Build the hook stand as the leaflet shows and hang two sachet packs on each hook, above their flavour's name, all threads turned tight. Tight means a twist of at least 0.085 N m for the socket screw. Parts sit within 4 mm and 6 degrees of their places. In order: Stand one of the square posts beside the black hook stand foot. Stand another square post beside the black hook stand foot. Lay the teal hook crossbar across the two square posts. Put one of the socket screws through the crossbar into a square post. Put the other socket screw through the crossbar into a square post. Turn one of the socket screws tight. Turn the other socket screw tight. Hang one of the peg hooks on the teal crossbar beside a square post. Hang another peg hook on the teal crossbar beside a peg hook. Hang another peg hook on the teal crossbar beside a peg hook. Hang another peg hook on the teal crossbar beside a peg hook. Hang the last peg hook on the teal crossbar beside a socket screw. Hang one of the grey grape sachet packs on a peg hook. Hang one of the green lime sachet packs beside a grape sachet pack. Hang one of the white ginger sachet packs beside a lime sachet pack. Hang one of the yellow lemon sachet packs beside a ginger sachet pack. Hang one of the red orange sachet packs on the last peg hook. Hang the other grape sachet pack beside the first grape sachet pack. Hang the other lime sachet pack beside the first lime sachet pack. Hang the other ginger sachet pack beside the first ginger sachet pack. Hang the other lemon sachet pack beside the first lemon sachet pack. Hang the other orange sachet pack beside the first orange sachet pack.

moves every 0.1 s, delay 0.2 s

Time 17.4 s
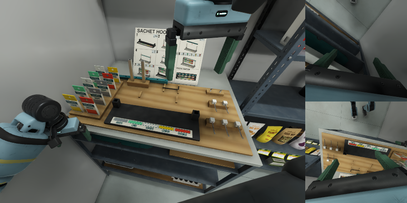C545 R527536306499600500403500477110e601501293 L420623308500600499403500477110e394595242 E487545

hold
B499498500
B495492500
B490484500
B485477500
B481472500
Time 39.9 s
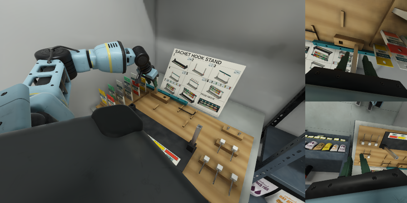C542 R581563265506598517406500534022e615523189 L504603403526591532423500564041e424544346 E551541

L509507510
L505505506
L502502503
L501500501
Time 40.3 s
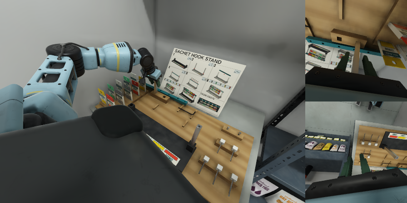C542 R581562265506598517406500534022e615523189 L508606408526591532423500564041e431542349 E551541

R500500500
hold
L500500500501500500460
hold
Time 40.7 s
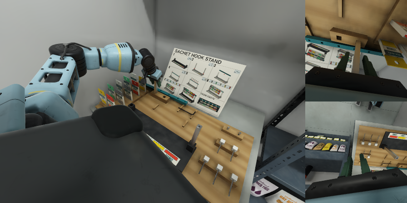C542 R581563265506598517406500534022e615523189 L509607409526591532423500564041e432542349 E551541

L500501500500500500500
hold
hold
hold
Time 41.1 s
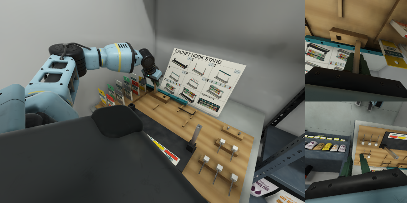C542 R581563265506598517406500534022e615523189 L509607409526591533423499564016e431542349 E551541

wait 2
L500489500
L499476500
L497462497
L491457491
L480467479
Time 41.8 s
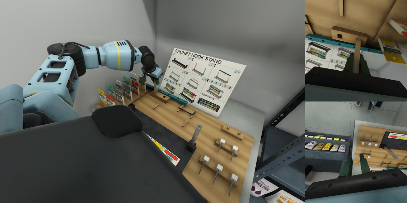C542 R581563265506598517406500534022e615523189 L509602408526591533423499564016e431541349 E551541

L469483468
L463494463
L462497462
L462498462
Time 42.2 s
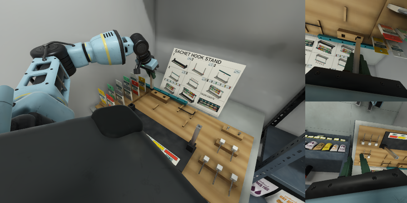C542 R581563265506598517406500534022e615523189 L501589400526591533423499564016e419542344 E551541

L463499461e464521468
L463500461
L465502463
L476512475
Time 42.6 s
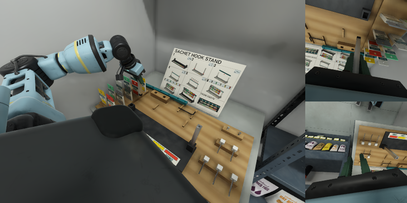C542 R581563265506598517406500534022e615523189 L485588384527591533423499564016e402550332 E551541

L489519488
L497515496
hold
hold
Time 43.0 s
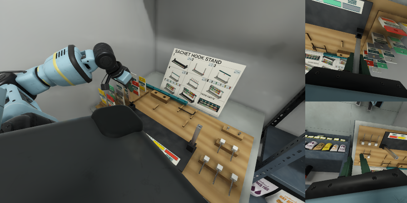C542 R581563265506598517406500534022e615523189 L475592373527591532423500564016e393556321 E551541

hold
L499502500
L500504501499500500500
L500505501e501505500
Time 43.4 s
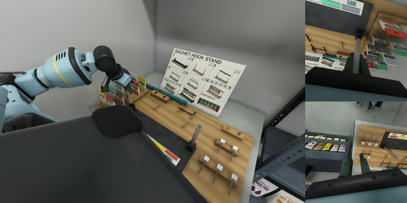C542 R581563265506598517406500534022e615523189 L475593372527591532423500564016e392556321 E551541

L500505500e501504500
L500505500
L500505500
L500503500
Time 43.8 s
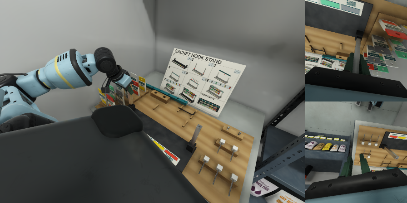C542 R581563265506598517406500534022e615523189 L475595373527591532423500564016e392557321 E551541

hold
hold
hold
L500507500
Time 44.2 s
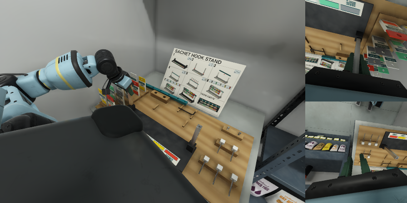C542 R581563265506598517406500534022e615523189 L475597373527591532423500564016e392557321 E551541

L500514500
L500517500
L499515499
L499512499
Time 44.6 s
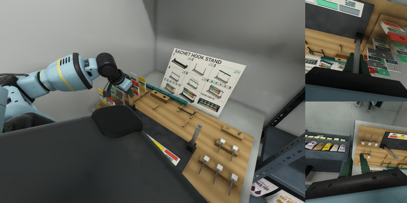C542 R581563265506598517406500534022e615523189 L475600373527591532423500564016e392557320 E551541

L500508500
L500504500
hold
hold
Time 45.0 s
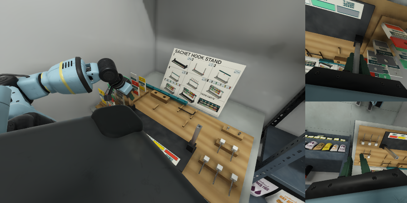C542 R581563265506598517406500534022e615523189 L474605373527591532423500564016e391557320 E551541

L500503500500500500518
hold
L500501500
hold
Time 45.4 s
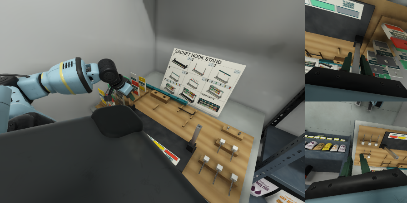C542 R581563265506598517406500534022e615523189 L474605373527591532423500564032e391556320 E551541

L495491494
L487477484e489509483
L484463480e490509483
L488454485e495505492
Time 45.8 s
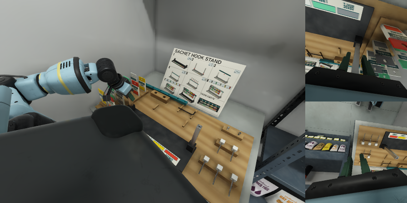C542 R581563265506598517406500534022e615523189 L473603371527591532423500564034e391557319 E551541

L501457499e508496512
L519468516e519486530
L532479528499501501500e528479540
L538488533
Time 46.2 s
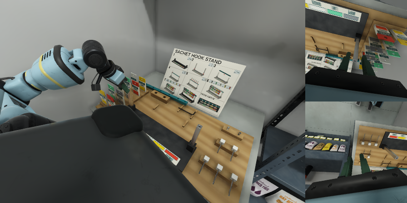C541 R581563265506598517406500534022e615523189 L471585368527591532423500564034e389559316 E551541

L538496532500504502495
L535502529500510505500
L531506525500514507500
L525508519500515507500
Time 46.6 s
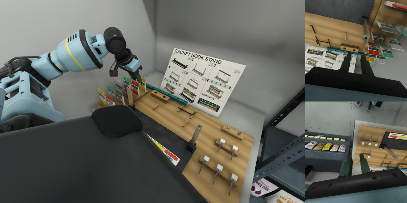C542 R581563265506598517406500534022e615523189 L486581381526592530427499568029e402549332 E551541

L520510514500516507500
L516510511500516508500
L514510510500516508500
L514510509500516508500
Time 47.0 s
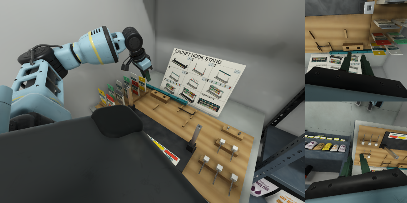C542 R581563265506598517406500534022e615523189 L497584389521595523445492583029e415543342 E551541

L513510509500516508500
L513510509499516508500e522492509
L513510509499516508500e523491508
L513509509500516507500
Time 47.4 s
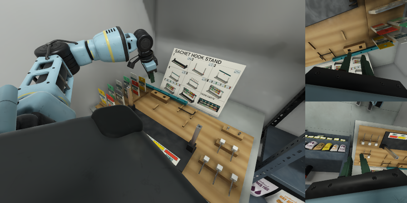C542 R581563265506598517406500534022e615523189 L502589393515597518468487594029e425541347 E551541

L513509509500516507500
L513510509500516508500
L513510509500516508500
L513510509499516508500
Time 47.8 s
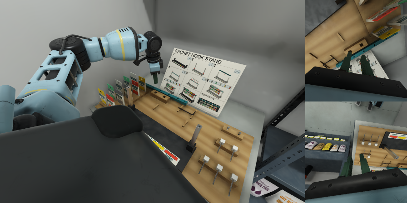C542 R581562265506598517406500534022e615523189 L508593397508599514493486599029e435537350 E551541

L513509509499516508500
L513509510500516508500
L513509510500516508500
L512510509500516508500
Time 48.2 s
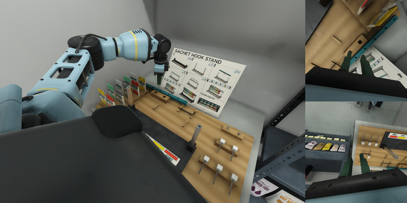C542 R581562265506598517406500534022e615523189 L514597401499599512519488597029e448537352 E551541

L513510510500516508500
L513510510500516508500
L513511510500516508500
L511515511500516508500
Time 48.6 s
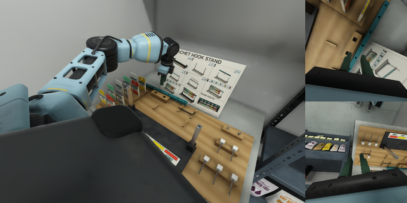C542 R581562265506598517406500534022e615523189 L519601405490599513543493590029e461538353 E551541

L507525512500513506500e528511496
L501538511500509504500e522517496
L498535508500505502500e513518497
L498519504
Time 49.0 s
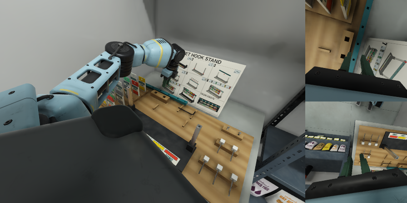C542 R581563265506598517406500534022e615523189 L523610410483597515562499579029e474542352 E551541

L499504501501500500500
L500499500
hold
L500502500
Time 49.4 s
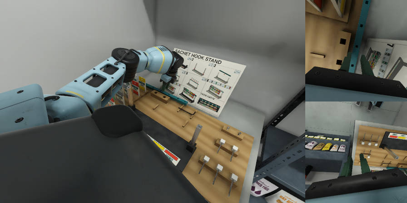C542 R581563265506598517406500534022e615523189 L522618411482597516564500577029e478547351 E551541

L499505500
L498507501
L498509502
L498511502
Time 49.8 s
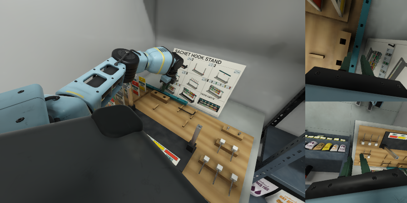C542 R581563265506598517406500534022e615523189 L522619411482597516564500577029e478548351 E551541

L498512502
L498512502
L498510501
L498508500
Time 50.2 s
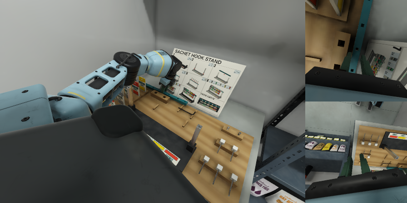C542 R581563265506598517406500534022e615523189 L521624412482597516564500577029e478550351 E551541

L499505500
hold
hold
L500500500500500500471
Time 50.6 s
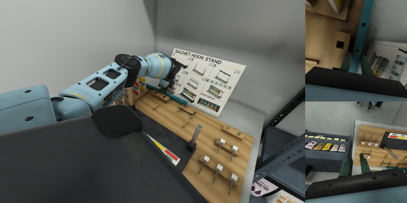C542 R581563265506598517406500534022e615523189 L520627412482597516564500577029e479552351 E551541

hold
hold
hold
hold
hold
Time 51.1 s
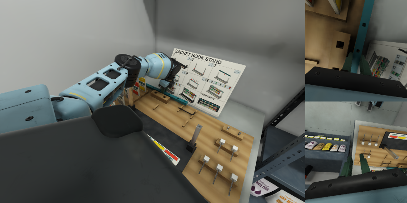C542 R581563265506598517406500534022e615523189 L520627412482597516564500577022e479552351 E551541

L500494501
L500487501
L500479501
L500473499
L500467498
L499463496e490478502
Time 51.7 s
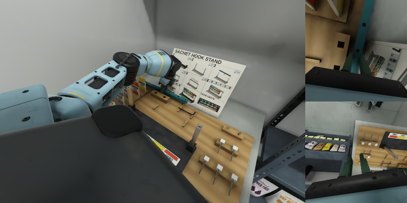C542 R581563265506598517406500534022e615523189 L520622413482597516564500577022e478550351 E551541

L498461489e484475503
L497461481e479476503
L497461476500500501500
L497461474
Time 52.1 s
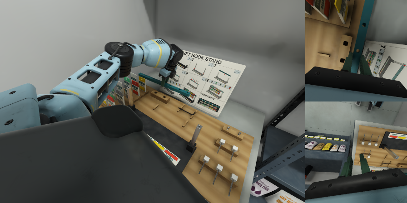C542 R581563265506598517406500534022e615523189 L520607410482597516564499577022e472541352 E551541

L497463473500500501500
L497464472
L497467468
L496473464500500501500e482486497
